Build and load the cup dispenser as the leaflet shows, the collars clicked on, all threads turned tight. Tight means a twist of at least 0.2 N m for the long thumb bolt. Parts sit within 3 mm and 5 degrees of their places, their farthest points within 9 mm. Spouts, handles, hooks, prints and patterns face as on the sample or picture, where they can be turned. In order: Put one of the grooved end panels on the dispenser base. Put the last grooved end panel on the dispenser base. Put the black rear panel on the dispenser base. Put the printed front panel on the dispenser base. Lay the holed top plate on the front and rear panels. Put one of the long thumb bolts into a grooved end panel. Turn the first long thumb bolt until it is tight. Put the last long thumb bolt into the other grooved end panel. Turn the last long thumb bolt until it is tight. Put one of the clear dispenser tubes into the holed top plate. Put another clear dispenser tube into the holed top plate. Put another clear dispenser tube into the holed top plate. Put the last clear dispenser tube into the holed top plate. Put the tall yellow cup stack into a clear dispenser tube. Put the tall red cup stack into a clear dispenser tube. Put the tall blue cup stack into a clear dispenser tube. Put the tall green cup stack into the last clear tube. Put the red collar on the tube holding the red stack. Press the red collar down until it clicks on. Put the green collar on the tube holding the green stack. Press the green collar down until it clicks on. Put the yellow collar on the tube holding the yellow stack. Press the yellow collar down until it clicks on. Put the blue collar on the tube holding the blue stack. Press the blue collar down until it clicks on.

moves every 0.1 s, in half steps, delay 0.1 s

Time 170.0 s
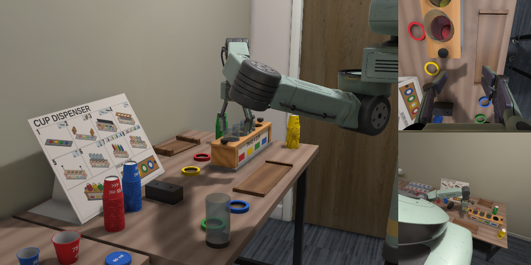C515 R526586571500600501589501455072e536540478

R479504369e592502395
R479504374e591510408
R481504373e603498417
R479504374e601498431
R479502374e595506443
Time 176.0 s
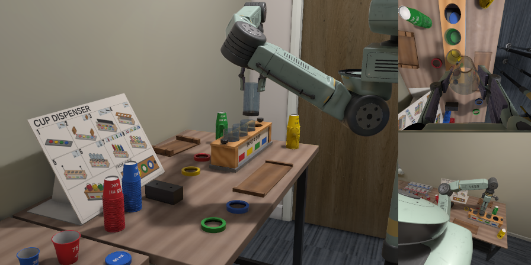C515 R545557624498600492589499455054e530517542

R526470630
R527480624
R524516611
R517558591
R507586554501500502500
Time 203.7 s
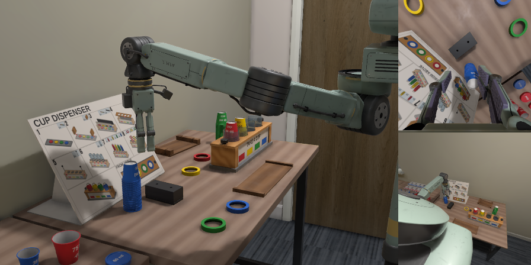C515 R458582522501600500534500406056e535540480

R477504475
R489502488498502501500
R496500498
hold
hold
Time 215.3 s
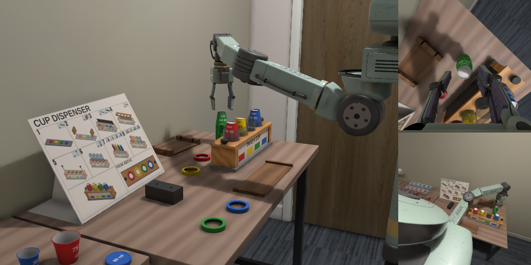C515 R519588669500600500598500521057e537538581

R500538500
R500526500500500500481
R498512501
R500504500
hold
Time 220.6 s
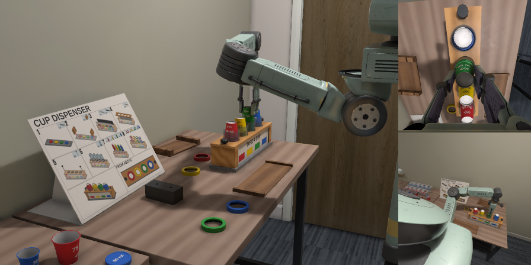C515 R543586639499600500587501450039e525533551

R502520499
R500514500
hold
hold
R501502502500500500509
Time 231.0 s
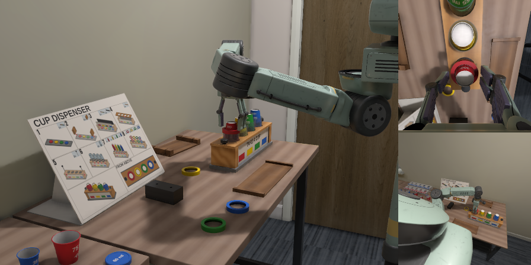C515 R525588605500600501586501450066e522535515

R500502500500500500480
hold
hold
hold
hold
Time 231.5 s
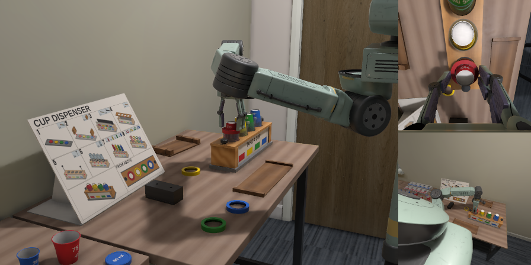C515 R525589605500600501586500450051e522535515

hold
hold
R500506500
R500514500
R500520500
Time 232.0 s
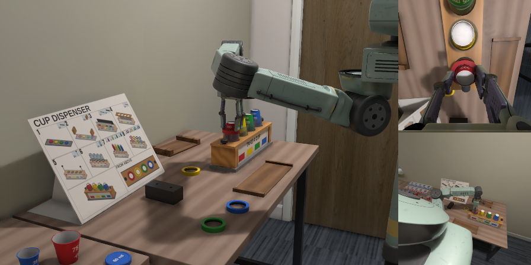C515 R525589605500600501586501450046e522536515

R500528500
R500534500
R499538498
R497538500
hold
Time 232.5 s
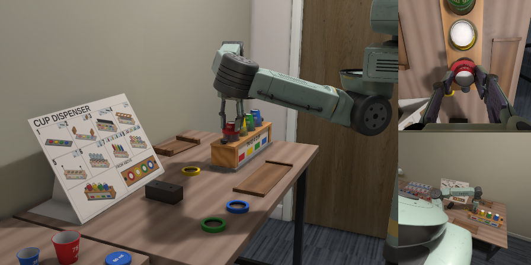C515 R525589605499600501586501450047e522536515

hold
R497522500
R497502500
R499466498
R498432491500500500531
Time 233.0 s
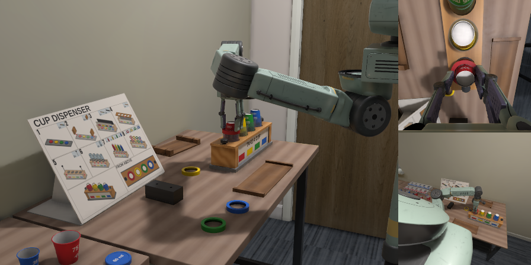C515 R525587605500600500586500450046e523535515

R495432456
R488466417
R482506387
R482532377
R482542377
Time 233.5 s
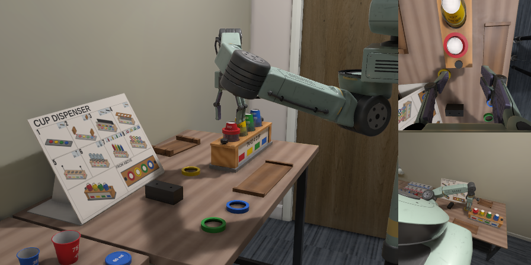C515 R522581583500600501586501450076e529535494

R482544374
R482544374
R482546374
R481544380e580522406
R480546375e590510414
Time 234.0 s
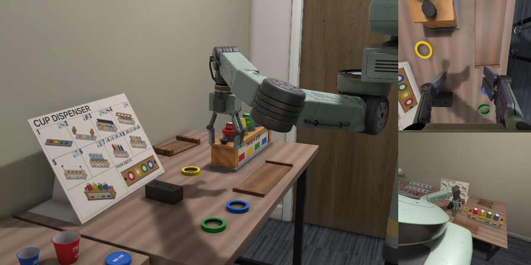C515 R517593550500600501586501450077e546546465

R482542374
R482542377
R482544377
R482544377
R481542380
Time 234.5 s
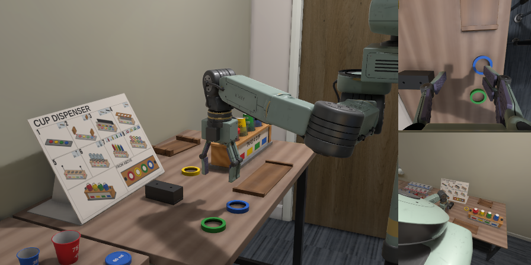C515 R512605517500600501586500450077e570555448

R482540384
R484538397
R487530418
R489520441
R494512465
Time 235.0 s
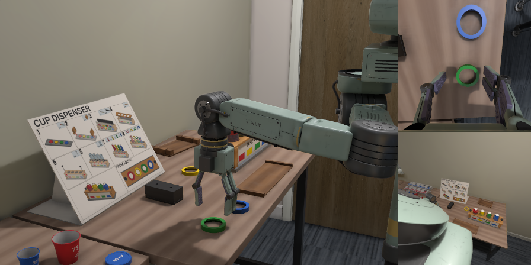C515 R509613492500600501586500450077e584561442

R497506485
hold
R500498500
hold
hold
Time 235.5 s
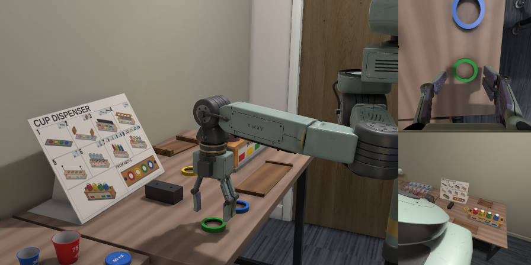C515 R508614490500600500586500450077e585561442

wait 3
R498498501
hold
R500500500
hold
R502506499
R502514499
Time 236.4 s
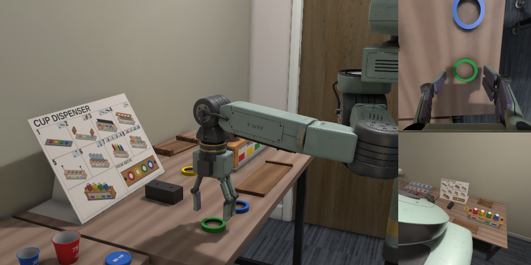C515 R508614490500600500586500450077e585561442

R502524499498498501500
R502530499
R500530500
R500524500
R500514500500500500473
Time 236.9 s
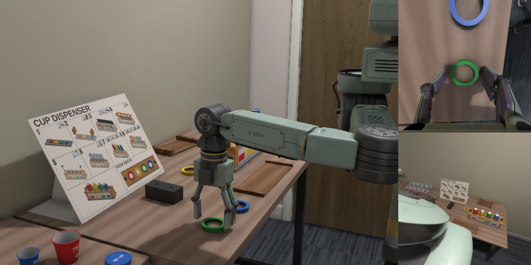C515 R509620490500600500587500450077e585564442

R500506500
hold
hold
hold
hold
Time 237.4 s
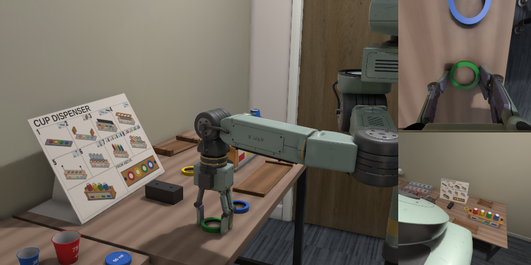C515 R509622490500600500587500450060e585564442

hold
hold
hold
hold
R501484502
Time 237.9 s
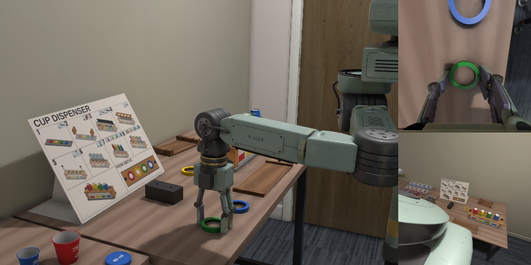C515 R509622490500600500587500450060e585564442

R503468508
R509454536
R516450570
R522450598497500500500
R526452613
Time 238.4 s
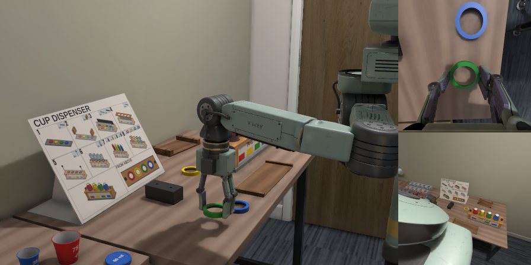C515 R511611500499600499587500451059e579557444

R526456617498500501500
R528456619498500501500e421472538
R526456617e417466549
R526456620500502500500
R526456617498502501500
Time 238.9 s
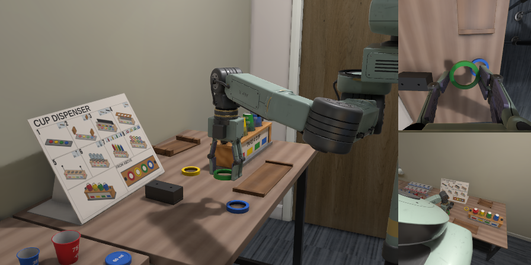C515 R518599531498600497587500451059e558547455

R526456617498500501500
R526456617
R526454617498500501500
R526454617
R526456617
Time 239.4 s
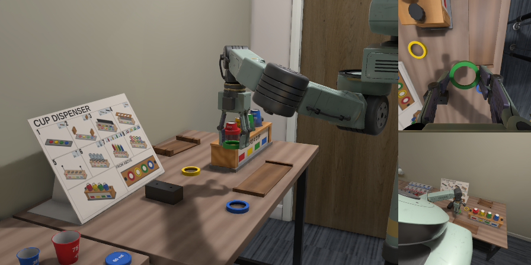C515 R525587563497600494587500450059e538532480

R525458615498500501500
R525456615
R526454620500500503500e461482626
R525456615500500503500e467496624
R526456617
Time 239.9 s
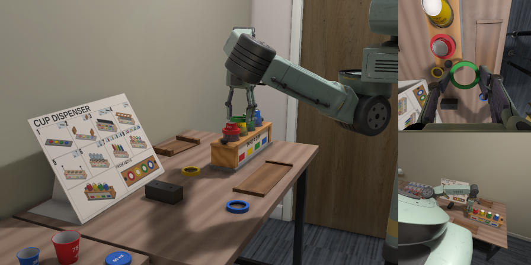C515 R533575594496600492587500450059e527525513

R528456619498500501500
R526454617
R526458617500500503500
R526478617500500503500
R524506607500500503500
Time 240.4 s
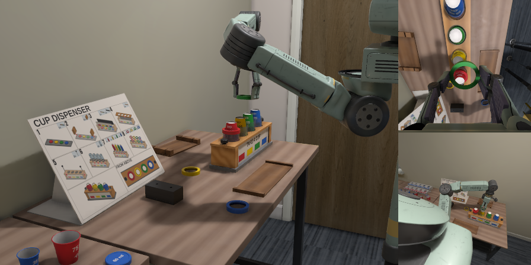C515 R540564626495599490587499450059e530518547

R514544574
R506574538
R498574511
R497554500
R499532498500500500500
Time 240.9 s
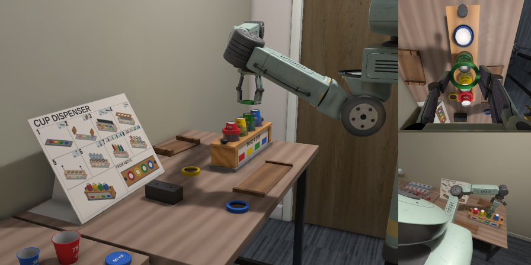C515 R543577639494599489587500450059e530524557

R499520498
R499510498
R499504498
hold
hold
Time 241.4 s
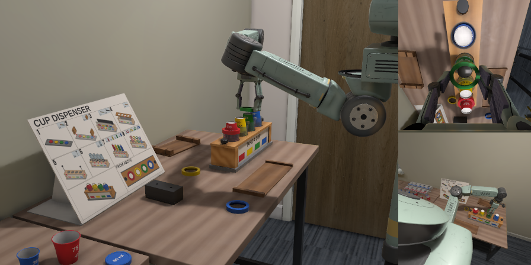C515 R543581639494599489587500450059e529526557

R500518500
R501534502502500499500
R501538504
R501530504
R501522502
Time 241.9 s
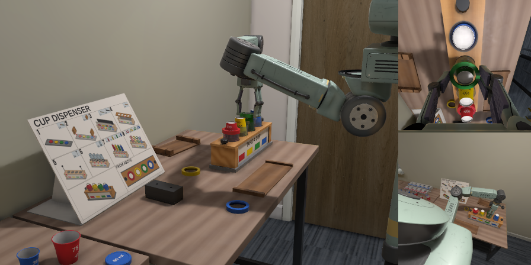C515 R543587640494599490587500450059e528529557

R502516499
R496510495
R495504494
R495502494502500499500
R498504497503500498500
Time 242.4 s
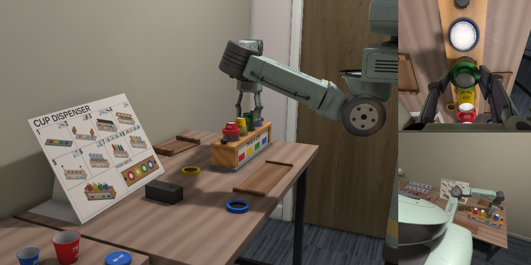C515 R542590639495599490587500450059e527530556

R499506498506500495500
R500508500511500495500
R500508500512500493500
R500506500512500493500
R500504500
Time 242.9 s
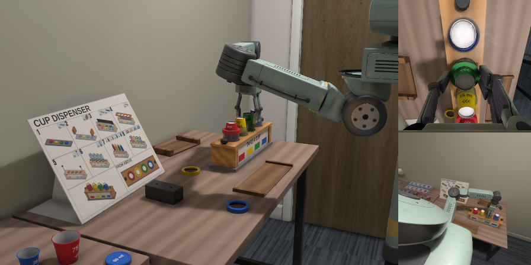C515 R542592638500600500587500450059e524533550

hold
R501502502
hold
R500502500500500500510
R500502500500500500506
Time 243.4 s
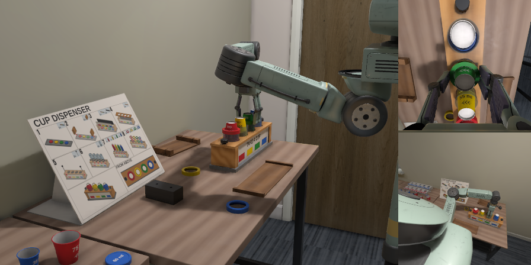C515 R542592639500600500587500450060e524533550

hold
hold
R500498500
R500484500
R500474500
